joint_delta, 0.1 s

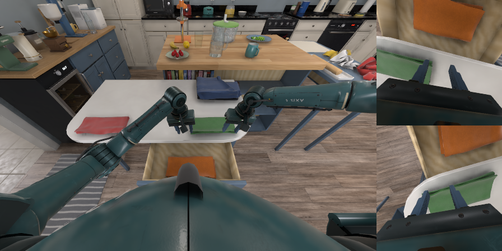R joints 96 44 -118 97 -88 55 -128, 490 -202 873, 10 14 -99, 0 99 14, 50. L joints 46 9 -49 88 41 -102 52, 484 16 872, 9 -14 -99, 2 99 -14, 50. Torso joints 414. Base. Head 0 49. Camera 107 0 1339, 66 0 -75, 0 -100 0

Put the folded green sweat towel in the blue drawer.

R489481511402551509409500 L552445496375495539464500 B500500500
